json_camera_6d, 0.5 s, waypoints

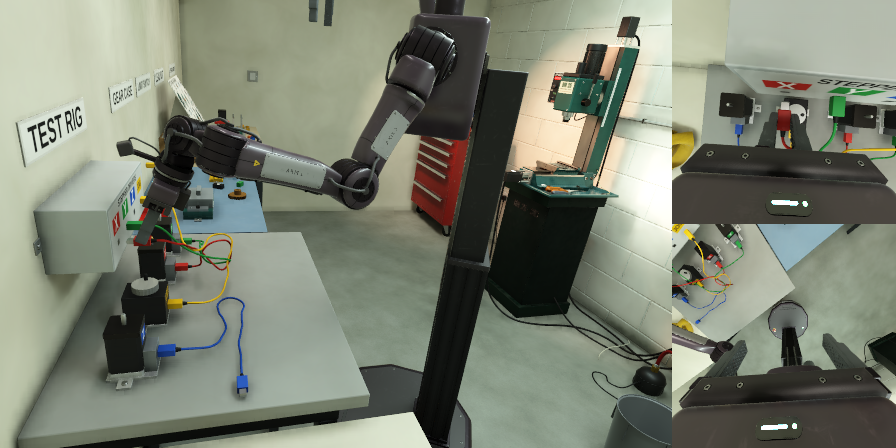R -39 -534 1094, -8 92 37, 28 -34 90, 110. L -366 19 799, -49 84 22, -25 -38 89, 18. Base. Camera 559, 8 -92 -37
{"right": {"position": [-0.039, -0.534, 1.094], "rotation": [-0.955, -0.180, 0.235, 0.284, -0.335, 0.898], "gripper": 0.110}, "left": {"position": [-0.366, 0.019, 0.799], "rotation": [-0.837, -0.381, -0.393, -0.248, -0.377, 0.892], "gripper": 0.018}, "base": [0.000, 0.000, 0.000]}

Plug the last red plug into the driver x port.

{"right": {"position": [-0.040, -0.534, 1.093], "rotation": [-0.955, -0.179, 0.235, 0.284, -0.336, 0.898], "gripper": 0.110}, "left": {"position": [-0.378, 0.020, 0.793], "rotation": [-0.843, -0.377, -0.383, -0.239, -0.374, 0.896], "gripper": 0.000}, "base": [0.000, 0.000, 0.000]}
